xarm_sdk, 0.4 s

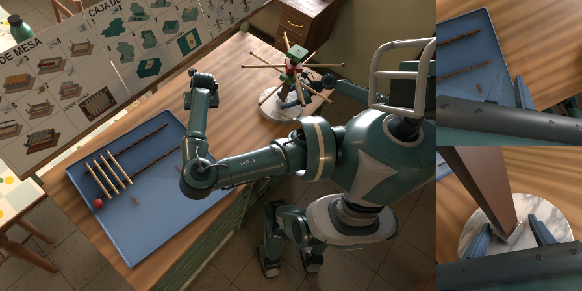R 497 119 860, 3 85 -52, 100 -4 0, 67. L 318 494 1038, 28 3 -96, 4 -100 -2, 20. Base. Camera -382 544 1916, 53 -10 -84, -11 -99 4
right.set_servo_cartesian([497.1, 119.0, 859.7, 179.9, -58.5, 88.0])
right.set_gripper_position(514)
left.set_servo_cartesian([318.2, 494.0, 1037.6, -179.0, -16.1, 2.2])
left.set_gripper_position(153)
base.move(0.0, 0.0, 0.0)

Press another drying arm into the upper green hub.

right.set_servo_cartesian([495.1, 114.9, 833.3, 179.8, -55.2, 88.3])
left.set_servo_cartesian([273.7, 598.8, 992.4, -179.4, -16.1, 8.9])
base.move(0.0, 0.1, 0.0)
